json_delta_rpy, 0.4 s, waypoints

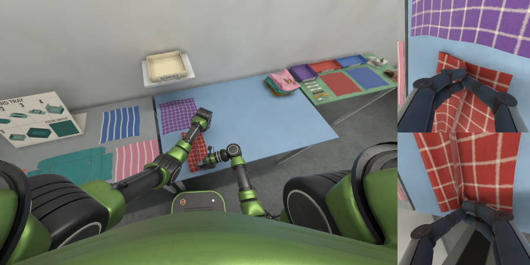R 316 -27 789, -10 50 -86, 8 -86 -50, 0, tips 0 -5 142, 12 6 145, -12 6 145. L 552 13 789, 0 55 -84, 25 -81 -53, 0, tips 0 6 142, 12 -6 145, -12 -7 145. Base. Camera 98 -4 1634, 48 -2 -88, -4 -100 0

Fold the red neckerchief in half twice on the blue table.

{"right": {"position": {"x": 1.7, "y": -6.1, "z": -2.0}, "rotation": {"roll": 0.4, "pitch": -0.1, "yaw": 0.1}, "thumb": {"thumb_x": 0.0, "thumb_y": 7.6, "thumb_z": -3.4}, "index": {"index_x": 0.0, "index_y": -7.8, "index_z": -3.4}, "middle": {"middle_x": 0.0, "middle_y": -7.5, "middle_z": -3.3}}, "left": {"position": {"x": 1.6, "y": -8.1, "z": -2.0}, "rotation": {"roll": 0.3, "pitch": 0.3, "yaw": 0.0}, "thumb": {"thumb_x": 0.0, "thumb_y": -15.2, "thumb_z": -8.0}, "index": {"index_x": 0.0, "index_y": 12.8, "index_z": -6.0}, "middle": {"middle_x": 0.0, "middle_y": 13.3, "middle_z": -6.6}}, "base": {"forward": -0.1, "left": 0.3, "turn_left": 0.0}}
